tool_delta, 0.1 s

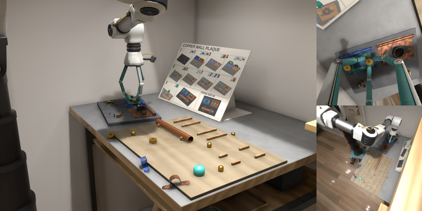R -104 355 1270, 0 100 0, -48 0 -88, 29, tips 0 -21 200, 18 10 200, -18 10 199. Base. Camera 406, 0 29 96, 100 1 0

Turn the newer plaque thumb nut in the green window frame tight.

R499500503500500440491t500505500i496498500m504498500 B500500500
